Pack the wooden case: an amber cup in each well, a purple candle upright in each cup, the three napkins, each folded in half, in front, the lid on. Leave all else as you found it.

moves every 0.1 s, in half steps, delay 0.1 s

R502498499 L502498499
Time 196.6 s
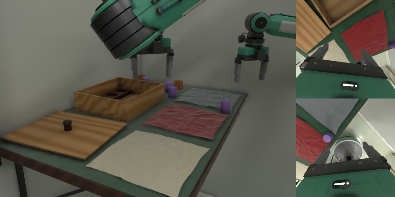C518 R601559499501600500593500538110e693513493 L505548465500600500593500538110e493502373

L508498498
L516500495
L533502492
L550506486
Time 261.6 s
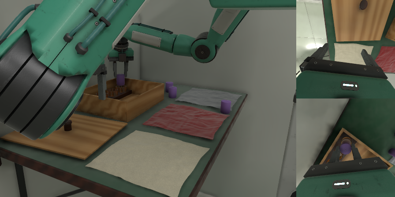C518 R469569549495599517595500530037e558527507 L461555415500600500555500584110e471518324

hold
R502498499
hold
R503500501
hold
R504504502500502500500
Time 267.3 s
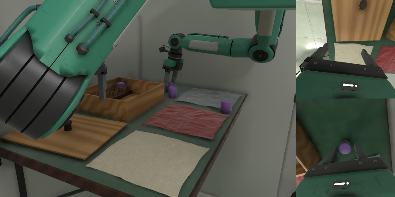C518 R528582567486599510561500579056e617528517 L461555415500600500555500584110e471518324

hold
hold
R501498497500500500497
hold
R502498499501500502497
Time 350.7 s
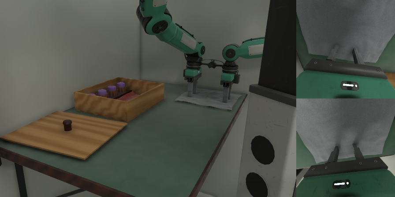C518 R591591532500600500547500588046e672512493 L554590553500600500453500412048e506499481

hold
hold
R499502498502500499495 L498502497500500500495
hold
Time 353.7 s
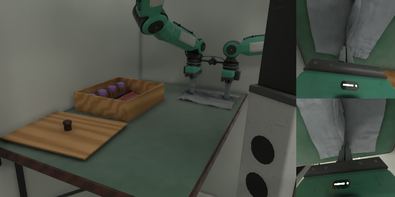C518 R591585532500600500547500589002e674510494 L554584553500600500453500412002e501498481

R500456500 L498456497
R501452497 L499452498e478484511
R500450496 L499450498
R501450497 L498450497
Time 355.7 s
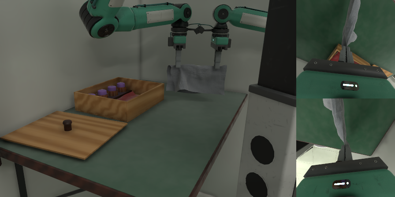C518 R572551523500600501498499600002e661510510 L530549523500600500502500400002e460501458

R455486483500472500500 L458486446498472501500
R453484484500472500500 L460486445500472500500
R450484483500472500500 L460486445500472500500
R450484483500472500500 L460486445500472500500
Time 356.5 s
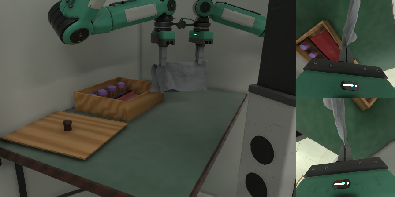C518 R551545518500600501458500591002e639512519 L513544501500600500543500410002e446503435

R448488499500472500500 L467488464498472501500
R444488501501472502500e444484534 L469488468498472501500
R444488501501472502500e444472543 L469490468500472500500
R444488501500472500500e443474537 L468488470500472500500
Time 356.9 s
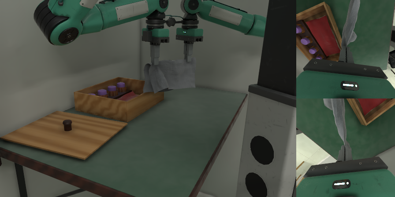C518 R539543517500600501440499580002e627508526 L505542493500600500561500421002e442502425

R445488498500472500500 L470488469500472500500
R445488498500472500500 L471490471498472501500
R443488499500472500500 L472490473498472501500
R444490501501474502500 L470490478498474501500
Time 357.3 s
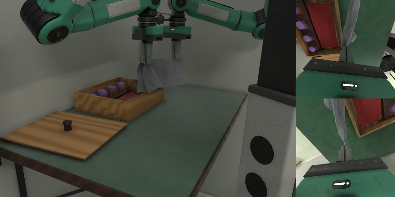C518 R527541518500600500424500565002e615505530 L499540487500600500576500435002e439500417

R448492503501478502500 L471492483501480502500
R453494507500484500500 L471496492501484502500
R457494510500488500500 L471496499500486500500
R458496512501490502500 L469498503500490500500
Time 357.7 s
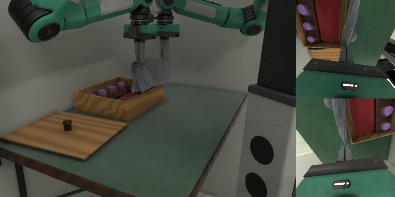C518 R515540519500600500415500553002e604501532 L492538485500600500585500447002e436498411

R461498512501492502500 L470498504498492501500
R467498511500494500500 L474498504498492501500
R470498509500494500500 L477498505500494500500
R481498507 L485500502500496500500
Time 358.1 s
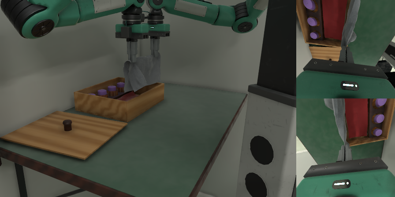C518 R507540521500600500413500548002e597499532 L485538486500600500588500452002e434496409

R488498503501496502500 L491498501
R497498502 L497498499501498502500
L502498499
hold
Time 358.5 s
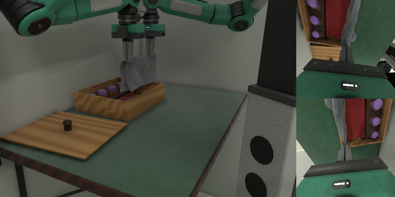C518 R504540522499600500411499546002e595498532 L483538486500600500589500454002e433495409

hold
hold
hold
hold
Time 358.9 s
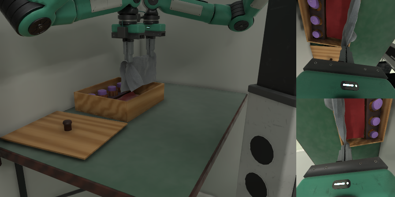C518 R504540522499600500411499547002e595498532 L483538486500600500589500454002e433495409

hold
R497502502 L497502502
R490506506 L491508505
R481514511 L481516511
R474522516501500497500 L474522516
R475528513 L476526515497500499500
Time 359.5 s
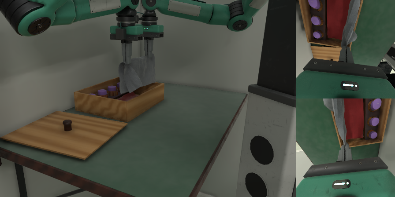C518 R501542524500600500411500547002e591498531 L480541488500600500589500454002e433495408

R482530509 L485530509
R495534503 L496534505
R504534500 L504534500
R513528494 L513526494
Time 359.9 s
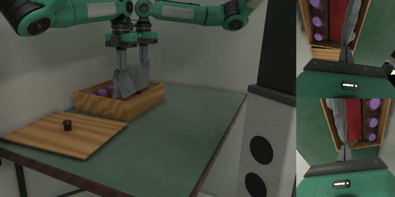C518 R497550526501600500412501547002e590499529 L477548490500600499589499454002e434496408

R518518491 L520518490
R523510488 L525510487
R527504486 L527504486
R528502485 L527502486
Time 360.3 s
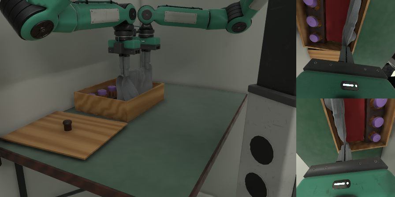C518 R501554524501600501412500547002e594501529 L481552488500600499589499454002e436498407

R527502486 L524502485
R520500490 L521500488
R515500493 L515500493
L508500498
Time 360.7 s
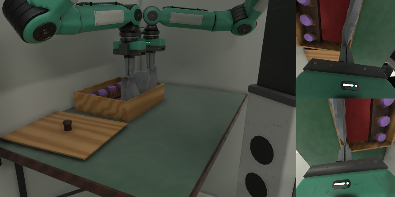C518 R505554521501600501412500547002e598502529 L485553486500600499589499454002e437499407

hold
hold
hold
hold
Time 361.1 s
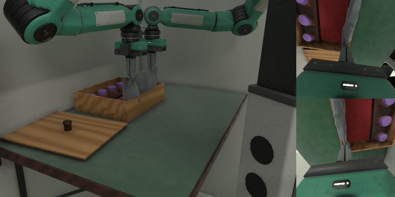C518 R506554521501600500412500547002e598502529 L485553486500600499589499454002e437499407

R506498499 L507498500
R507498500
hold
hold
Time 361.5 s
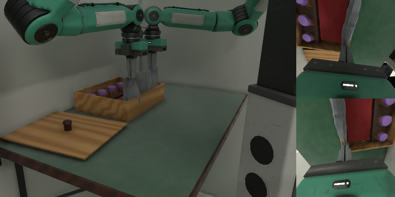C518 R506554521501600500412500547002e598502529 L486553486500600499589499454002e438500407

hold
hold
R500502500 L500502500503500501500
R497506499 L497506499
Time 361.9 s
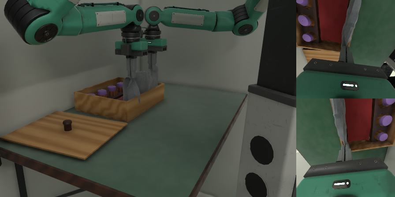C518 R506555521501600500412500547002e598502529 L486553486500600500589500454002e437500407

R493510500499498503500 L493510500
R488514503 L489514502
R486518508 L486518508
R485520509 L485520509
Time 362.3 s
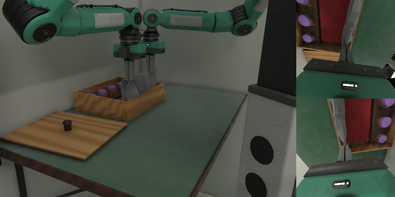C518 R503558522500600500411500546002e596503528 L483557487500600500589500454002e437499406

R483520510 L483520510
R483520510 L483520510
R485518509 L485518509
R485518509 L485518509
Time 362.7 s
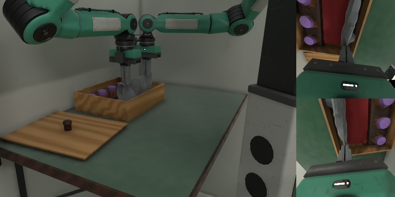C518 R499563525500600500411500546002e592502526 L479561489500600500589500454002e437499406

R485518509 L486518511
R484520512 L484520512501500502500
R486518511 L485520509
R486516508 L486516508
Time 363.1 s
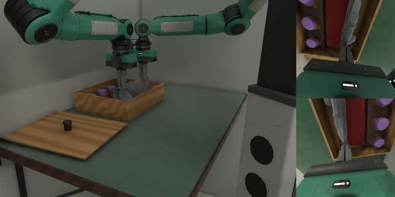C518 R495567527500600500411500546002e588502525 L475566492500600500589500454002e438500407

R490512506 L490512506
R493506504 L494506506
R498502501 L498502501
hold
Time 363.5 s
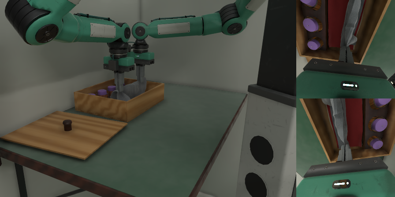C518 R493569528500600500411500546002e586501524 L473568493500600501589500454002e438500408

hold
hold
R501502502 L500502500
R495506503 L495506503
R490510506 L490512506
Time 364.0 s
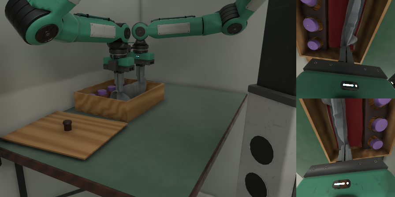C518 R493570528500600500411500546002e585501523 L473568493500600500589501454002e438500408

R485516509 L485518509
R483520510 L483522510
R483520510500500500500 L483522510500500500500
R483520510 L483520510
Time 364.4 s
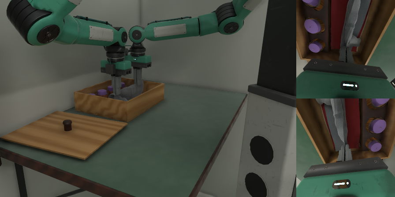C518 R489574530500600500411500546002e579500521 L469573495500600500589500454002e438500409

R483520510 L481520511
R483520510 L483520510
R485518509 L485520509
R484518508 L485518509
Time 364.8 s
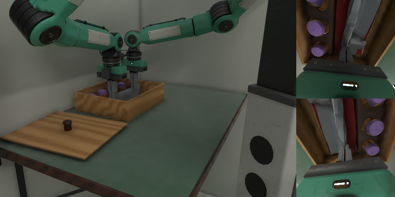C518 R485579533500600500411500546002e573498518 L465578497500600500589500454002e439501411

R486518508 L484516508
R486516508 L486516508
R488514507 L488516507
R491510505 L493512504
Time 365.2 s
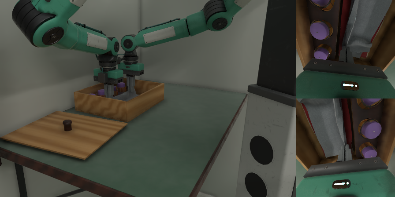C518 R482583535500600500411500546002e566496514 L461582499500600500589500454002e440502412

R497504502 L497506502
R501500502
R502498499
L502498499
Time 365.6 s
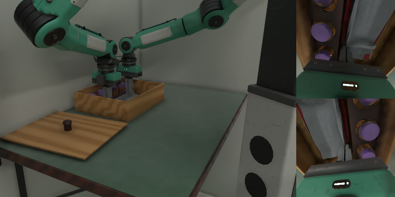C518 R480585536500600500411500546002e564495513 L460583500500600500589500454002e440502413

R503498498500502500500
hold
R503498498500500500500
R503496498500500500522 L502498499500500500522
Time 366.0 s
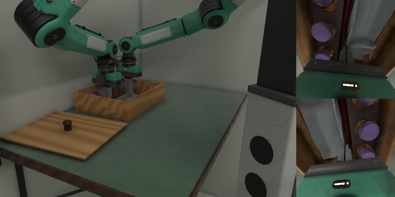C518 R480585535500600500412500547002e564495513 L460583500500600500589500454002e440502413

hold
hold
R503498501
hold
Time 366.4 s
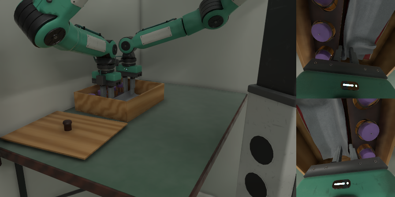C518 R480585535500600500412500547024e564495513 L460583500500600500589500454024e440502413

hold
hold
R503492498 L504492500
R503486498 L504486500
R503476498 L502476499
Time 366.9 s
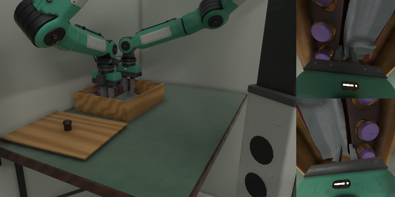C518 R480584535500600500412500547024e565495514 L460583500500600500589500454024e440502413

R503466498500498500500 L502468499
R507462496 L505462497e486486504
R514460492 L513460494
R523458488501500502500 L522456489
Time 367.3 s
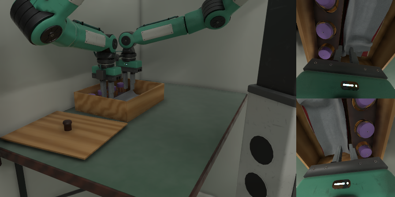C518 R481576535500600500411500546024e569496518 L461575499500600500589500454024e437499412

R531458486 L530456484
R536458483 L534458482
R534462482 L534464482
R527472486 L525472487
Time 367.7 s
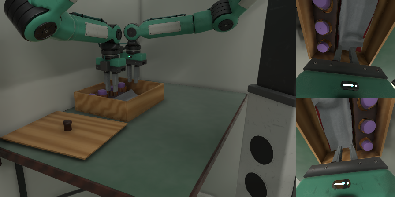C518 R487569532499600501411499546024e580499523 L467567497500600500589500454024e436498410

R517482490 L516482492
R509492495 L509490495
L505496497
hold
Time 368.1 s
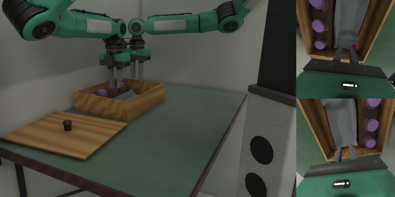C518 R490566530499600500411499546024e582500524 L469564495500600500589500454024e435497409

R503498498
L503500501500500500497
R505504497 L505504497
R507510496 L510510494500500500493
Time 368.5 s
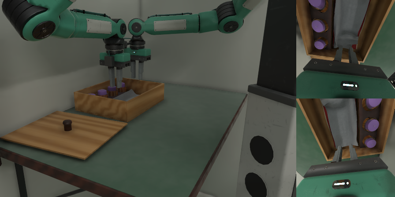C518 R490566530499600500411499546024e582500524 L470565495500600500589500454021e436498409

R514522492 L518520487
R517530490500500500500 L525530483498500501494
R519536489 L528536481
R519536486 L528536481500500500494
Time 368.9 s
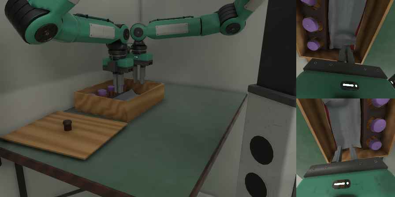C518 R493572528500600500411500546024e584502522 L474571492500600499589500454006e438500408

R518538487499500498500 L525538480
R514534489 L521536485
R510532494 L515532491
R507530496 L509528495
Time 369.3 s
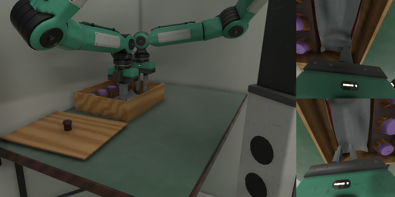C518 R495580526501600500411501546024e586505520 L478579489500600500589500454000e441503407

R503526498 L505526497
R503524498 L505524497
R503516501 L503518498
R503510501 L503510501
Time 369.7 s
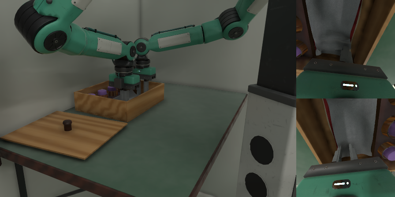C518 R496586526501600500411501546024e585506518 L479585489500600499589500454000e443505407

R502504499 L503502501
hold
hold
hold
R503502501 L502504499
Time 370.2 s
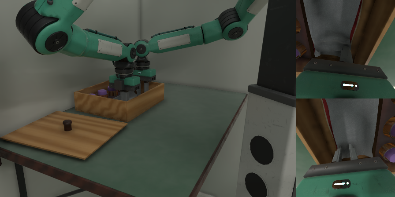C518 R496587526501600500411501546024e584506517 L479585489500600500589500454000e443505407

R503508501 L502508499
hold
hold
hold
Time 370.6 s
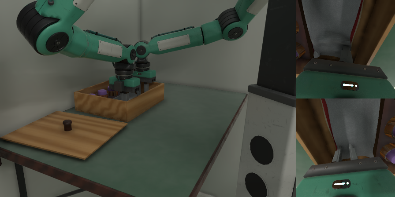C518 R496588526501600500411501546024e584506517 L479586489500600500589500454000e444506407

R503500498 L502500499
R503502498 L502502499
R502502499
hold
hold
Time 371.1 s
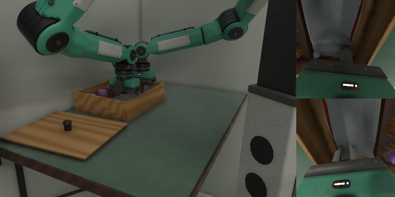C518 R496588526501600500411501546024e584506517 L479587489500600500589500454000e444506407

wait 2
L502500499
L500500496
L499500494
L496498493
L495498491
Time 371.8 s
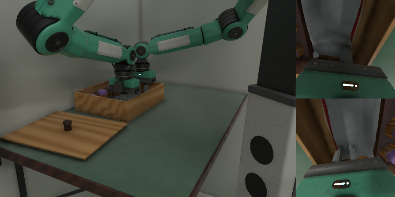C518 R496588526501600500411501546024e584506517 L478587488500600500589500454000e443505406

L495498491
L497498490
L495498491
L495498491
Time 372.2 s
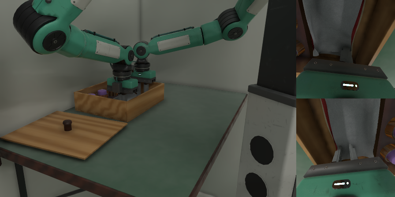C518 R496588526501600500411501546024e584506517 L477587486500600500589500454000e442504404

L495498491
L495498491
L498498492
L500500496
